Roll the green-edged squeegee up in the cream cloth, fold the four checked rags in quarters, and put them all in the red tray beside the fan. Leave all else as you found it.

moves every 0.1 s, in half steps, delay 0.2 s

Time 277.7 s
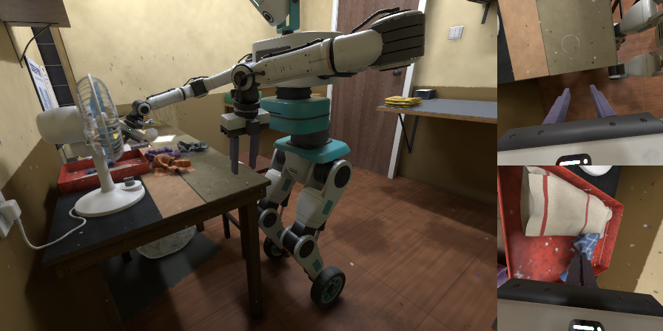C522 R340584492444575465436434460003e434519563 L490570414489598517585500553051e563493369

R501510498503490499500
R501510498503488499500
R501510498501486496500
R501510498501484496500
R501510498503484499500
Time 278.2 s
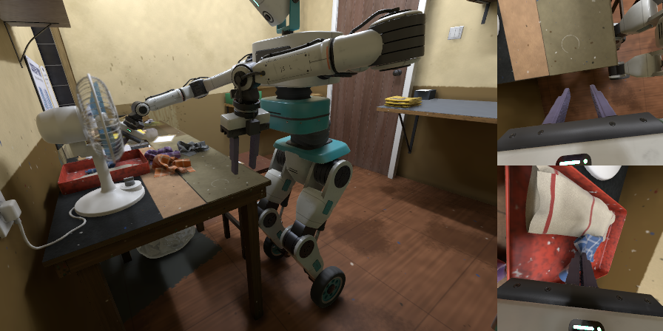C522 R340586492448576461439435454003e434520562 L490570414489598517585500553051e563493369

R501512498503486499500
R501512498503486497500
R501510498503486497500
R501506498501488498500
R500504500500492500500
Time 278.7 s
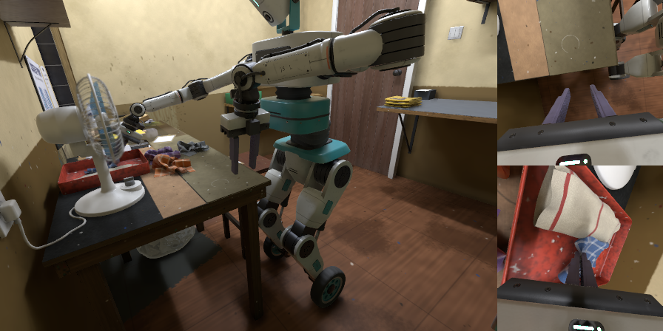C522 R340589491456579456445438444003e434521558 L490570414489598517585500553051e563493369

R502504501
hold
hold
hold
R498484499500506500500
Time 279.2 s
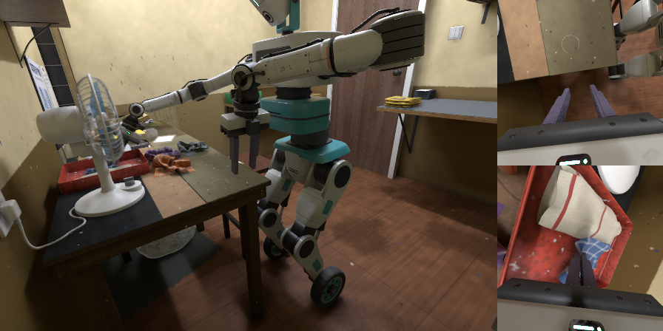C522 R340590491459579454447438441003e434522556 L490570414489598517585500553051e563493369

R494466498499512502500
R493448497497518503500e496472526
R494438498497522503500e496466528
R498428499497522503500e496462528
R505422498497518501500e494464521
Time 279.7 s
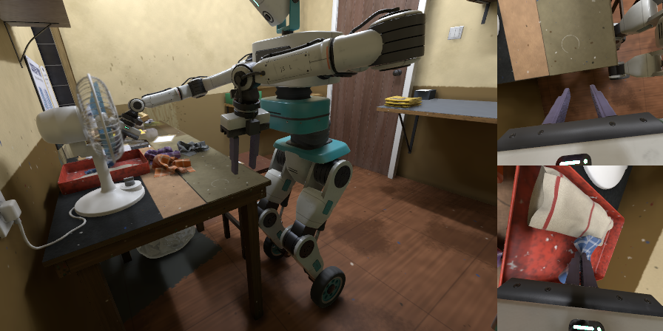C522 R339581491453577458442437448003e433519559 L490570414489598517585500553051e563493369

R510418495500514500500
R517418496500512500500
R529428498501510498500
R545446500502506494500
R565466499505502493500
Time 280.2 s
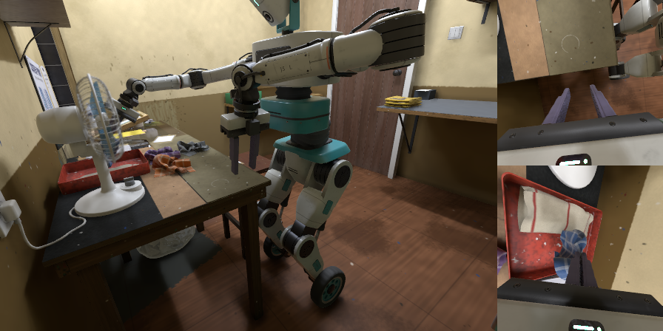C522 R342560490446576465436435458003e432509566 L490570414489598517585500553051e563493369

R582482499505500491500
R590490500505500491500
R589490502504500489500
R590490500504500489500
R589492498506500490500
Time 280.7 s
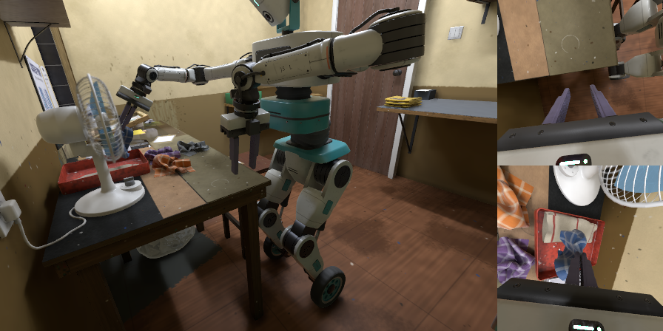C522 R362552490450581469432441457003e434505574 L490570414489598517585500553051e563493369

R586494488506498490500e500484504
R583498479505498491500e497488492
R582504470503500493500e493500480
R580506460503500493500e489504472
R579506457505500493500e485500460
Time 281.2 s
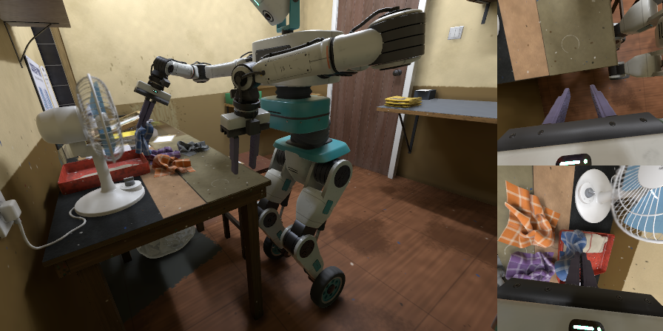C522 R386550487456586473428448454003e435502578 L490570414489598517585500553051e563493369

R579504457504500495500e486498458
R579506457502500494500e488502454
R576506459503498493500e488500453
R576506459503498493500e489498446
R579506457504500495500
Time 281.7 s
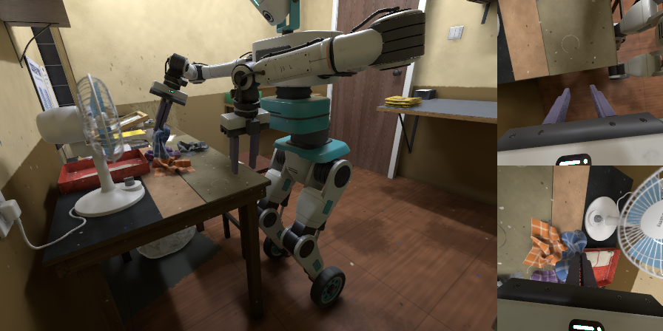C522 R407552475460588475425453453003e432502568 L490570414489598517585500553051e563493369

R579504457504500495500
R578504459502500494500
R578506459502500494500
R576508459502500494500
R566514457502500494500
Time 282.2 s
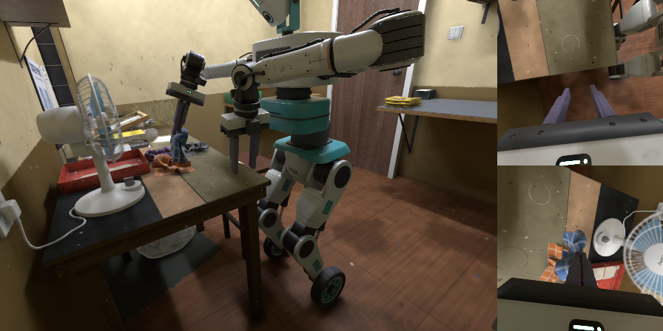C522 R429553464465591478423458452003e430503551 L490570414489598517585500553051e563493369

R553520456
R544524457
R541526456
R539528455
R540528458
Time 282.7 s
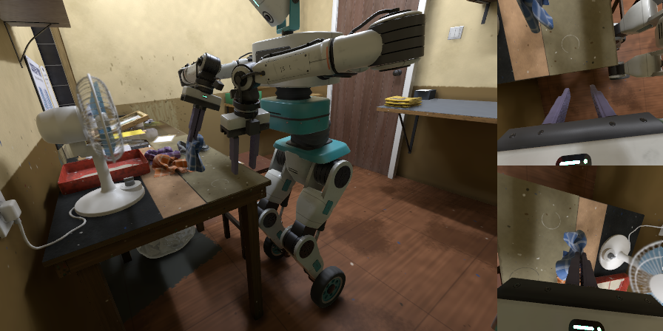C522 R445558452467592479422461451003e431505533 L490570414489598517585500553051e563493369

R535530466
R530532477499498502500
R527532491
R525532503497500503500
R527524513496500505500e503510499
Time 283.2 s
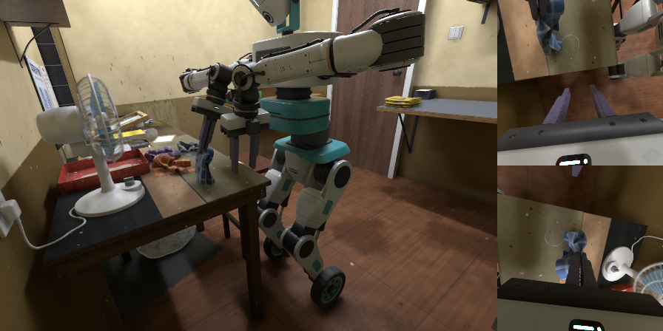C522 R454566443466592479422460451003e435510520 L490570414489598517585500553051e563493369

R531518520496500505500e503506499
R533516521499500504500
R533518521499500504500
R531518520499500504500
R531520520499502504500
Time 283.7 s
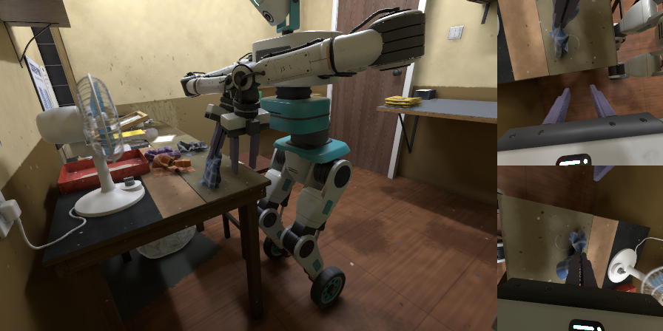C522 R462572447463590476424456452003e437513519 L490570414489598517585500553051e563493369

R531524519499500504500
R530526518499500504500
R527526519
R528526517497500501500
R528528517497500503500
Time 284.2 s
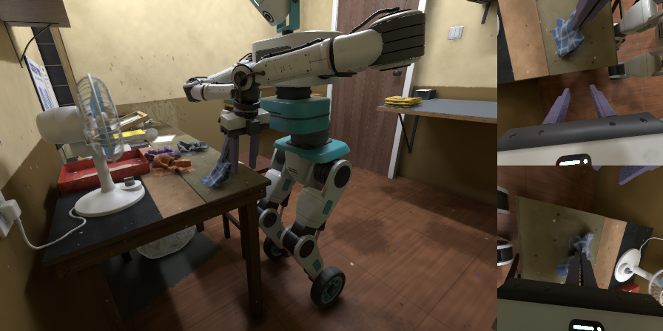C522 R470579452459588475426452453003e439518516 L490570414489598517585500553051e563493369

R526530516499500504500
R524532516499500502500
R522532515499500502500
R519526512499500504500
R512516507
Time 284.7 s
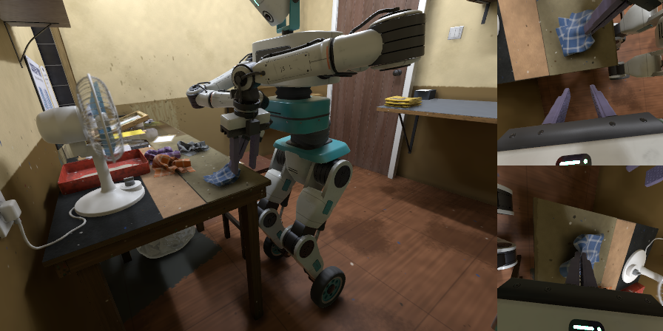C522 R478587457457586473427449454003e442525514 L490570414489598517585500553051e563493369

R505508504
hold
R500500500
hold
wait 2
R500500500500500500531
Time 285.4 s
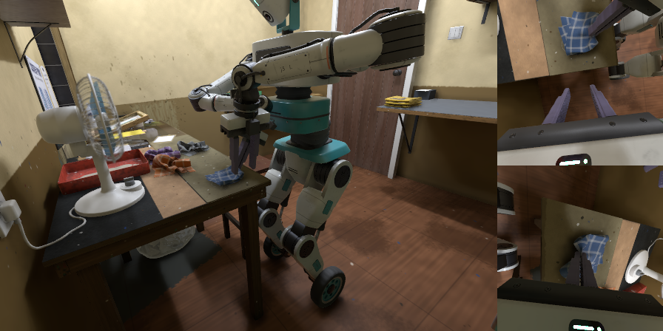C522 R480590458456585472428448455003e444528513 L490570414489598517585500553051e563493369

hold
hold
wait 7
R506496502501500498500
R512488507501500496500e499486491
R516478513503502493500e494470487
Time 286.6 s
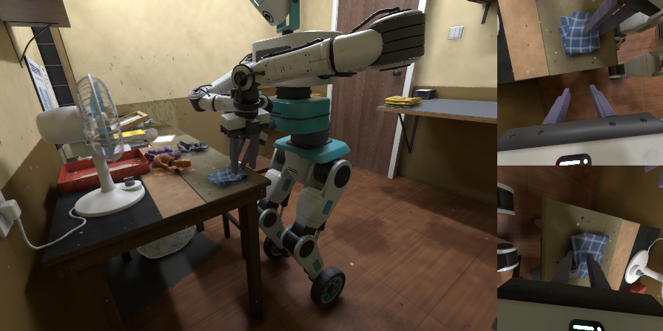C522 R480590458456585472428448455034e444528513 L490570414489598517585500553051e563493369

R515472517504504489500e488460491
R502470516506508485500e481454504
R485474516508514479500e472460528
R474476511507516477500
R470476510507518477500
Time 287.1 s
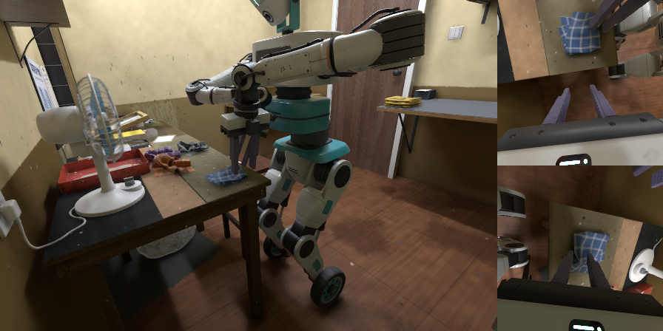C522 R483584462462589476422455456034e442520512 L490570414489598517585500553051e563493369

R470478510507518477500
R469484509506520479500
R465494508507524481500
R466500504506524483500
R466502504506524485500
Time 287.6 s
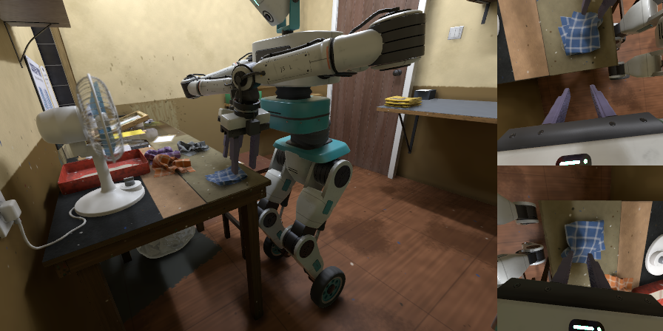C522 R475578465480597487408476468034e435515525 L490570414489598517585500553051e563493369

R464504505505526487500
R464504503505526487500
R464504503506526485500
R469502503505522487500
R478502502504516491500
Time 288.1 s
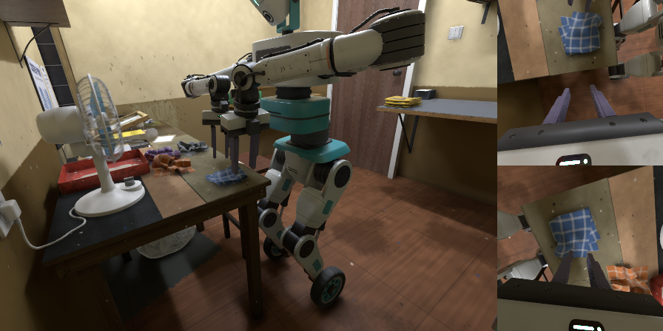C522 R465578466492600496401492491034e433516533 L490570414489598517585500553051e563493369

R487500501502510494500
hold
hold
hold
R493512497500502500500
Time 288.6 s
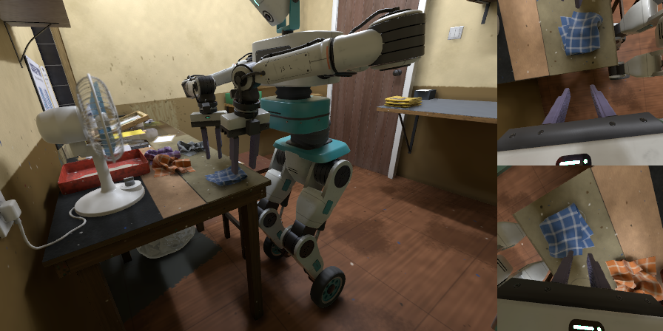C522 R460579466501600500400501504034e433516536 L490570414489598517585500553051e563493369

R485522494500504500500
R480532490500506500500
R477540487499508502500
R476542489499506502500
R478540489500506500500
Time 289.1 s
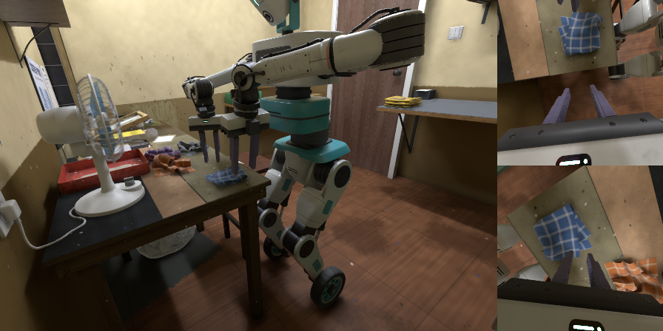C522 R457583465501600500400501507034e433518536 L490570414489598517585500553051e563493369

R487534495
R496528499
R500520500
R500512500
R501506498
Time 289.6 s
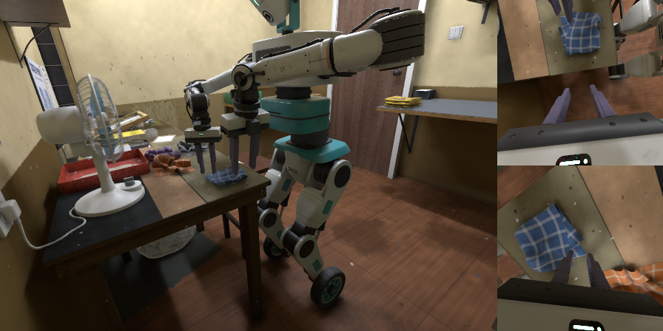C522 R453593463500600500401500511034e434523536 L490570414489598517585500553051e563493369

hold
hold
hold
R500504500
R500506500
hold
hold
hold
R499506502
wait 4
R500508500
hold
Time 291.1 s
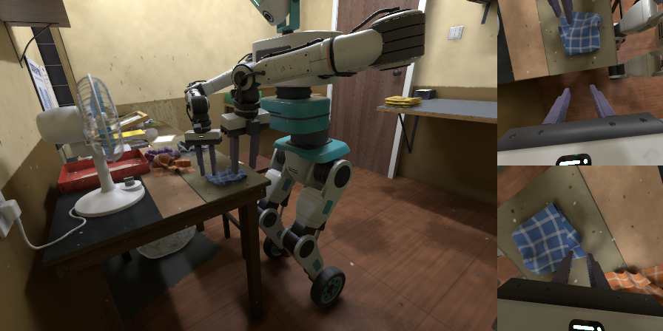C522 R453595463501600500401501511034e435523536 L490570414489598517585500553051e563493369

R499506502
hold
hold
R499506502501500503495
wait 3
R499506502502500501495
hold
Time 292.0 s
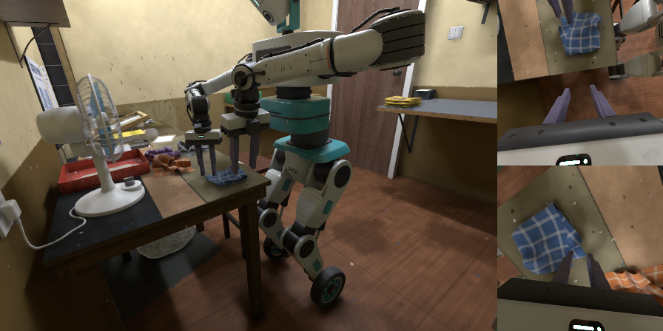C522 R453595463500600499401500511030e435523536 L490570414489598517585500553051e563493369

R499506502502500501495
hold
R499506502499500502495
hold
R499506502502502501495
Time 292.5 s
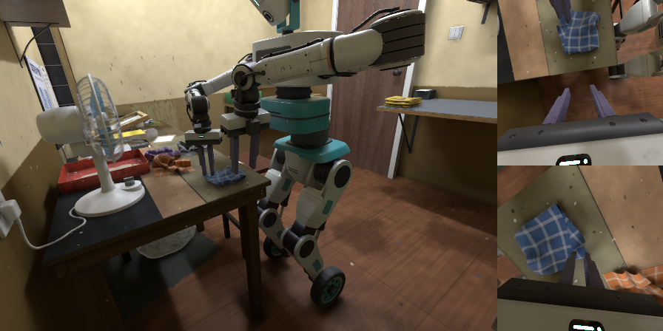C522 R453595463501600500401501511020e435523536 L490570414489598517585500553051e563493369

hold
R497506501502500501497
hold
R499506502500500500497
R499508502
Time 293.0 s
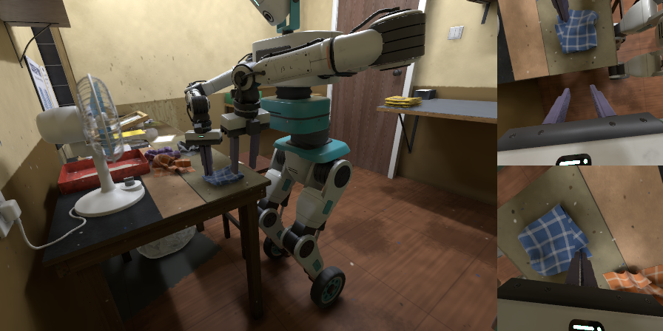C522 R453595463500600500401500511004e435524536 L490570414489598517585500553051e563493369

hold
hold
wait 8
R499492504503500503500
R499480504
R500482500
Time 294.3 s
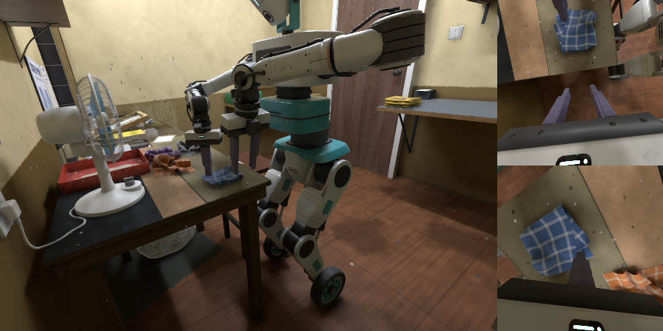C522 R453594463500600499401500511000e435524536 L490570414489598517585500553051e563493369

hold
hold
hold
R493500497501500496533
R486500497499500491500
R484500496497500490500
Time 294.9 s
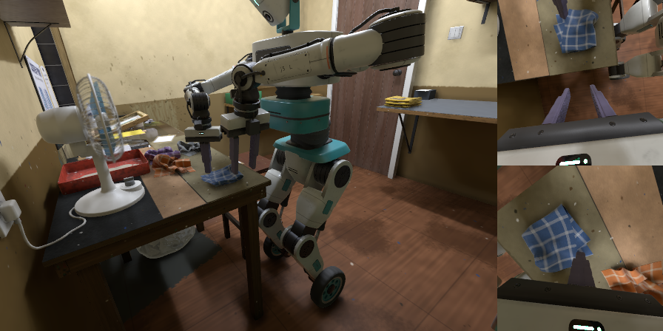C522 R453592463499600500401499511000e434522536 L490570414489598517585500553051e563493369

R485500499499500491500
R492500499
hold
hold
R500512500
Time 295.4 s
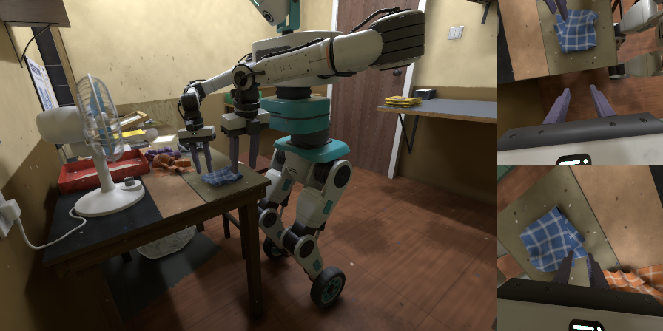C522 R450592462507600500401507511033e434522537 L490570414489598517585500553051e563493369

R500522500
R500516500
hold
hold
hold
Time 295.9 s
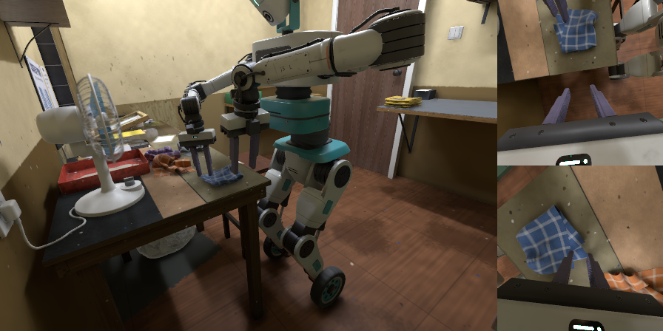C522 R450595462506600500401506511033e435524537 L490570414489598517585500553051e563493369

hold
R499502502
R500504500
R500506500
R500508500
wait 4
R500508500
hold
hold
hold
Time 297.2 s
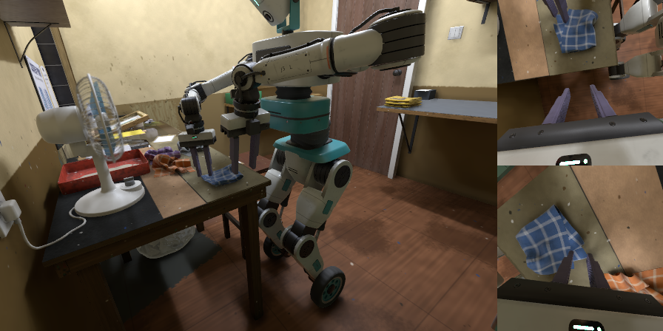C522 R450595462506600500401506511033e435524537 L490570414489598517585500553051e563493369

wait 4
R499508502500500500495
hold
hold
hold
R499510502502500501495
hold
R499510502502500501495
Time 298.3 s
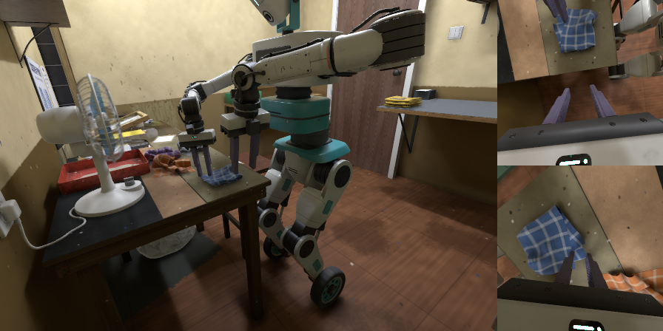C522 R450595462507600499401507510023e435524537 L490570414489598517585500553051e563493369

hold
R499510502502500501495
hold
R497508503502500501495
hold
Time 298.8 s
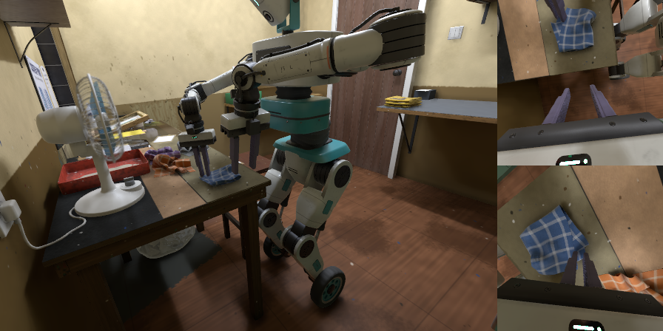C522 R450595462507600500401507510014e435524537 L490570414489598517585500553051e563493369

R497510503501502503497
hold
R499512504502500501497
R499510504502500501500
hold
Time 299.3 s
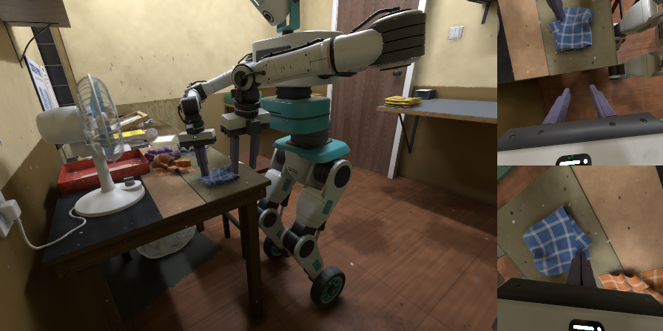C522 R450595462507600499401507511000e435524537 L490570414489598517585500553051e563493369

hold
hold
hold
R497512503
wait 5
R497498503502500507500
R494488504502502511500
R486488503502502511500
R480496501501500509500
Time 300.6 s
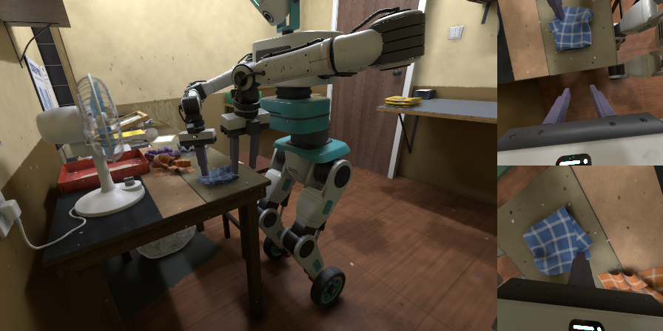C522 R450594463505600500401505511000e435524537 L490570414489598517585500553051e563493369

R485508501
R494516500
R500512500
hold
hold
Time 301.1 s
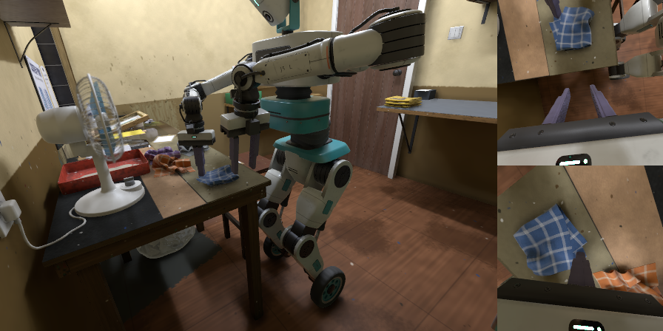C522 R446595463499600500401499511000e434523537 L490570414489598517585500553051e563493369

R500502500
R500504500
hold
R500506500
hold
hold
R500506500502500501500
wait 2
R506506502500496500500
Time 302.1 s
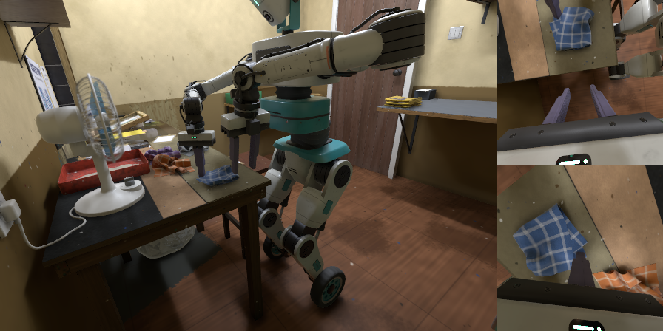C522 R446595463499600501401499511000e435523536 L490570414489598517585500553051e563493369

R513506505500490500500
R522506511500484500500
R529506513501478498500
R535506516501474498500
R537506516501474498500
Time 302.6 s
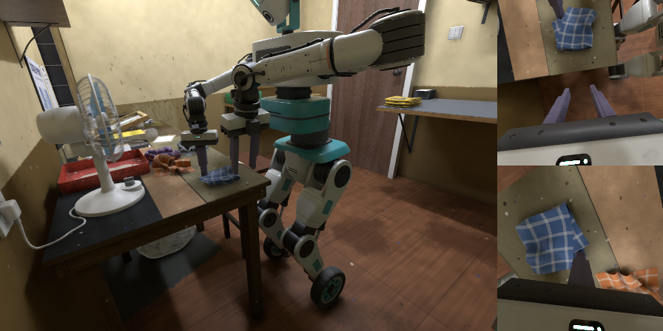C522 R449595464499600500400499502000e435523537 L490570414489598517585500553051e563493369

R537508516501474498500
R537508516501472498500
R533508515503476499500
R524508511503482499500
R516508508500488500500
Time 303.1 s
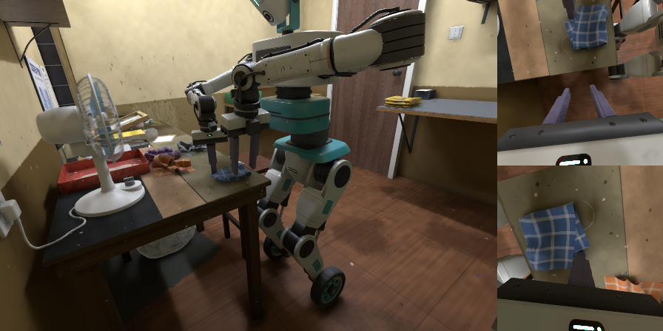C522 R459595467500600500403500478000e434524539 L490570414489598517585500553051e563493369

hold
hold
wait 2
R507508505503496499500
R515508510503492499500
R527508515503486499500
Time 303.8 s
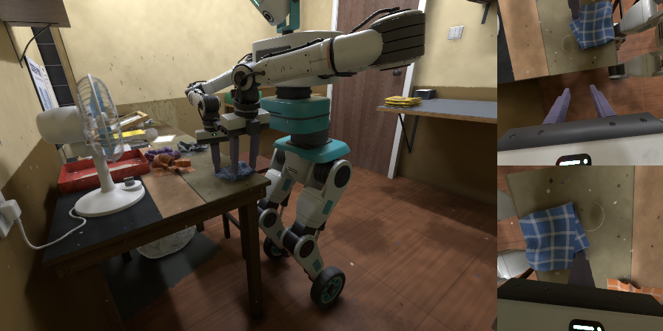C522 R461595468500600499404499471000e435524539 L490570414489598517585500553051e563493369

R535506520503480499500
R540506524503478499500
R540506524501478498500
R538506523501480498500
R536506523503482499500
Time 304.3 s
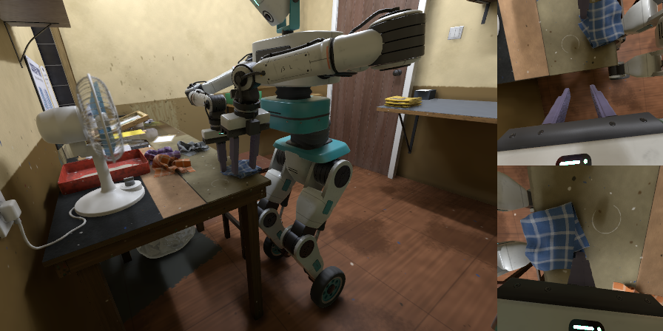C522 R468595472500600500409500458000e435524539 L490570414489598517585500553051e563493369

R534506522502486501500
R533506521
R531508520
R531508520
R527508519
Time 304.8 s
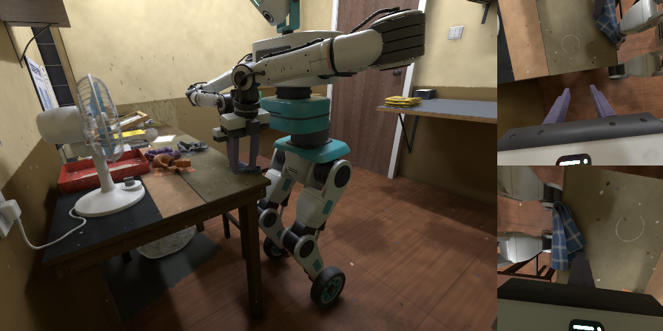C522 R477595477500600500416500446000e435526539 L490570414489598517585500553051e563493369

R520506514
R513506511503500499500
R506508507
hold
hold
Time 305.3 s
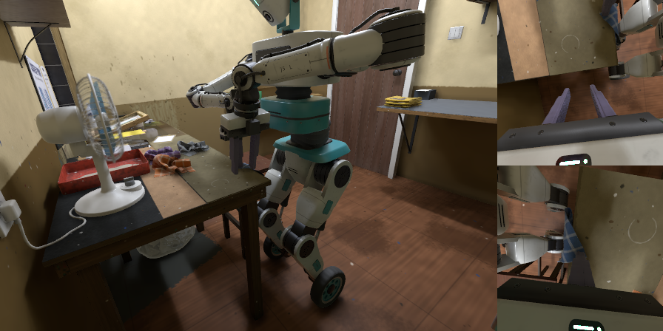C522 R483595481500600501415500447000e436527539 L490570414489598517585500553051e563493369

R501506503
hold
hold
hold
hold
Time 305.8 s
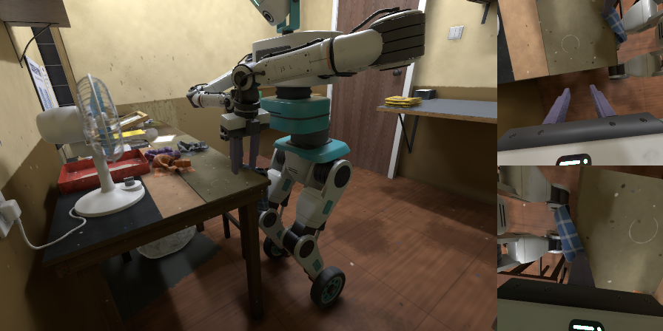C522 R483595481500600501415501447000e436527539 L490570414489598517585500553051e563493369

hold
hold
hold
hold
hold
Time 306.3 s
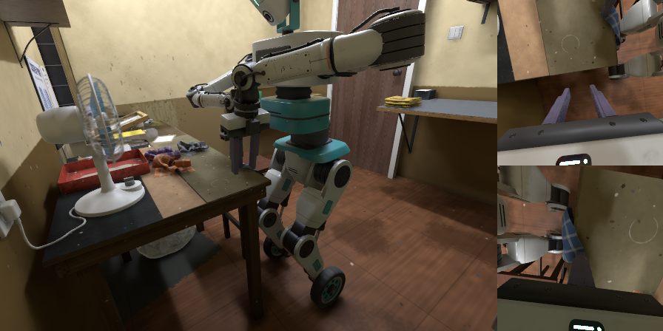C522 R483595481500600501415501447000e436527539 L490570414489598517585500553051e563493369

hold
hold
hold
hold
hold
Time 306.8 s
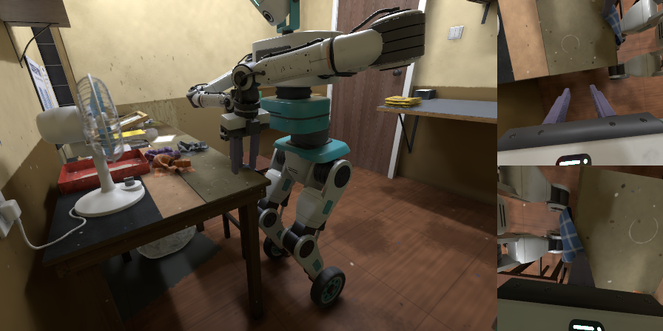C522 R483595481500600501415501447000e436527539 L490570414489598517585500553051e563493369

R498506499
R491506496500502500500
R479506492500504500500
R471506487500506500500
R467504485499508502500
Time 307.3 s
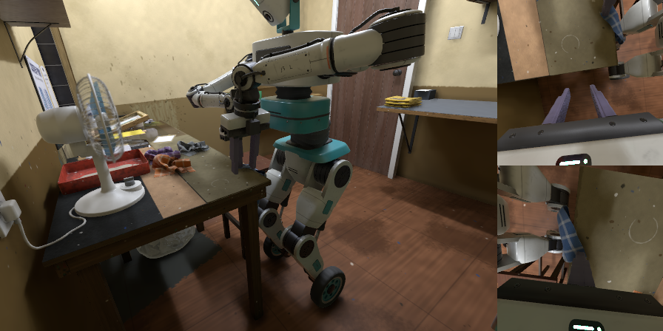C522 R482595481501600501415501447000e436527539 L490570414489598517585500553051e563493369

R465504484499508502500
R462506483499506502500
R459506480499504502500
R455506478500504500500
R453506478500504500500
